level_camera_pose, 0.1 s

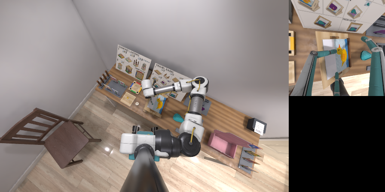R 116 1062 425, 35 93 10, 55 -12 -83, 123, tips 0 -6 200, 86 49 198, -86 49 198. Base. Camera 1234, 0 93 36, 100 0 0
R529766356535593510555488417123t500500500i500500500m500500500 B500500500

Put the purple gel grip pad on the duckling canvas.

R538767357530593523533513406123
